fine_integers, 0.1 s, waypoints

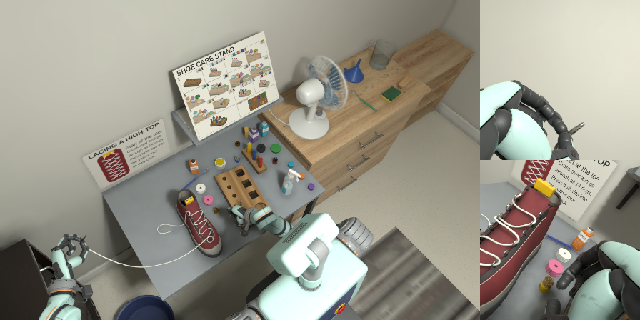R 450 -20 144, 12 26 -96, 99 -6 10, 6, tips 14 26 91, 15 53 92, 5 36 62. L 494 447 590, 45 -80 -41, -86 -25 -45, 0, tips 15 -32 91, 16 -44 92, 5 -38 54. Base. Camera -18 365 1505, 42 -36 -83, -62 -78 3
45027,-2022,14357,-21714,-20767,-4063,589,1448,2604,9061,1470,5285,9209,487,3622,6168,49439,44728,59019,17086,-17084,15087,0,1543,-3152,9063,1632,-4384,9157,525,-3767,5400,0,0,0

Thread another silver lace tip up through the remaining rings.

44965,-2070,14345,-21719,-20761,-4074,543,1456,2517,9058,1482,5352,9194,477,3636,6140,49602,45705,50904,17462,-19185,14491,0,1568,-3566,8832,1695,-3973,8945,524,-3771,5396,-84,10,-4
